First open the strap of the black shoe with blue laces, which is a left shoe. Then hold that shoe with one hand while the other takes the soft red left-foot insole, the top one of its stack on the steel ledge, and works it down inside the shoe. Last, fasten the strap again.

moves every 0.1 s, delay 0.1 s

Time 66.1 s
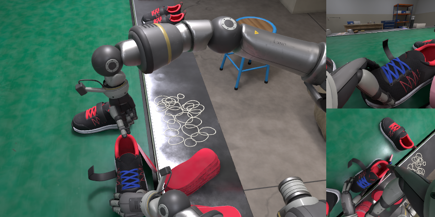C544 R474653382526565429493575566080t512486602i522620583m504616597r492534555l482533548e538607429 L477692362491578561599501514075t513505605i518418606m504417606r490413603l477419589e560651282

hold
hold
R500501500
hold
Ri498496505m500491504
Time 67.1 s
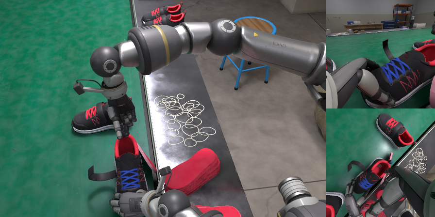C544 R473653382522564427499576565073t512489603i515600599m504549590r492534555l482533549e538608428 L477692362491579561599501514075t513505605i518418606m504417606r489413603l477419589e560651282

hold
Rm500499496
R499500501500499500500t500507502i500498501
R499501504500494502500t500510499i499495501
R499502508501487504500t500513494i499492500
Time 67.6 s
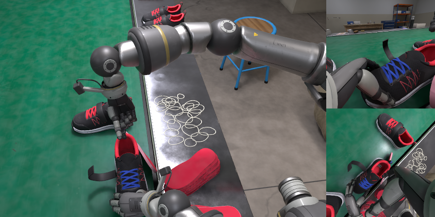C544 R472653382523564427498576565059t513490603i513588604m505536562r492534555l482533550e538608428 L477692362491579561599501514075t513505605i518418606m504417606r489413603l477419589e560651282

R498502512503481506500t500512488i500491495
R497502515504477507500t500511488i500490490
R497502516503474507500t500510492i500491487
R497502517503474507500t500505497i500491491
R497503516504474508500e502495506
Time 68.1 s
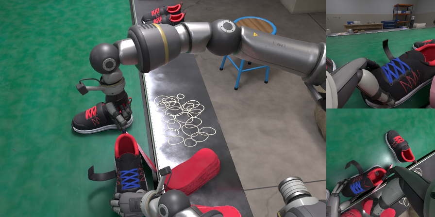C544 R472654389540571442466571562031t513510592i513572596m505536562r492534555l482533550e538608428 L477692362491579561599501514075t513505605i518418606m504417606r489413603l477419589e560651282

R498503516504474508500
R497503516503474508500i500497500
R497503515502475508500t501503499i500499500
R497504514500475508500t501507499i500497499r500500499l500500499
R497505514498474508500t500502500i500499500r499500500l500499500
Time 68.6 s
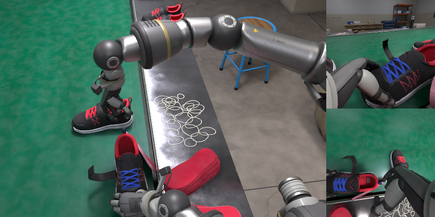C544 R471656399551581470430559540025t513513591i513565592m505536562r492534555l482533550e539607434 L477692362491578561599501514075t513505605i518418606m504417606r489413603l477419589e560651282

R496506515496474508500t500501500i500497500e506502518 Lt500459498r501502500l502501500
R496505514496475509500t500503499i501494498m500500498r500500498l500500498
R496505514496475509500t500499500i500501500m500501500r501500500l500501500
R497507514496474508500i500502500m500500501r500500501
R497507513497474508500l500500501
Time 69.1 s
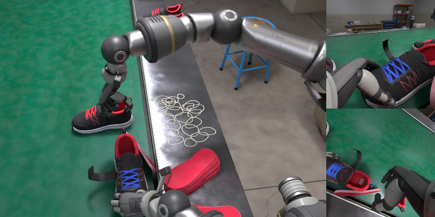C544 R469659408547588489412547497018t513518590i514561590m505536561r492534554l482533549e542609444 L477692362491579561599501514075t513505605i518418606m504417606r490413602l478419589e560651282

R497508512497475509500 Lr501503500l499501501
R497510511496477508500
R497513510496479507500
R497519508497485505500e501511505 Lr500504501
R498526506497491502500
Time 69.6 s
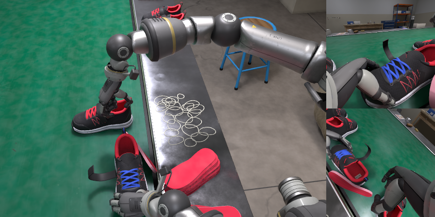C544 R466664415534594502417531454022t513515591i514563591m505536563r491533556l482533550e544616451 L477692362491579561599501514075t513505605i518418606m504417606r490413602l477419589e560651282

R499529504497494501500
R499530503497495501500
R499524502498495501500
R499517501499496501500
R500508500
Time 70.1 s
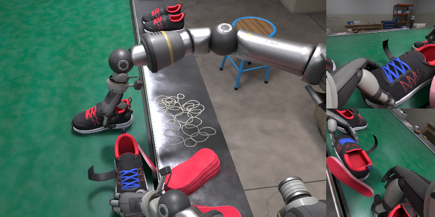C544 R466679417531595502423526441022t513515591i514563591m505536563r491533556l482533550e544624451 L477692362491579561599501514075t513505605i518418606m504417606r490413602l477419589e560651282

hold
hold
hold
R501504500
R503509499
